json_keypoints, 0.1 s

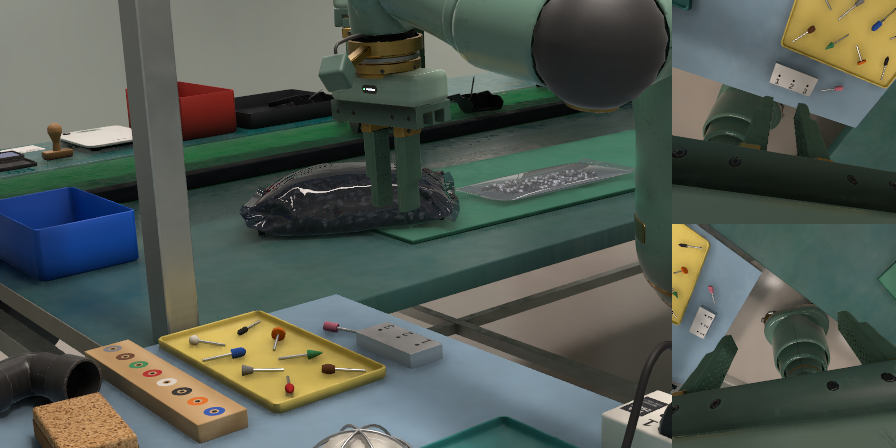R 475 -22 243, 0 0 -100, -3 -100 0, 110. L 437 246 171, -2 -2 -100, 73 -68 0, 25. Camera 413 1291 418, 8 -96 -25, -100 -6 -6
{"right": {"points": [475.3, -21.9, 363.2, 477.5, 43.0, 243.1, 473.0, -87.0, 243.2]}, "left": {"points": [439.0, 248.7, 291.4, 452.9, 230.6, 171.5, 420.3, 261.0, 171.4]}}

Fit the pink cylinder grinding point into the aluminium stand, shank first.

{"right": {"points": [475.2, -21.7, 363.2, 477.3, 43.2, 243.2, 472.8, -86.7, 243.2]}, "left": {"points": [454.2, 229.0, 279.7, 460.9, 206.6, 159.9, 437.7, 244.7, 159.8]}}
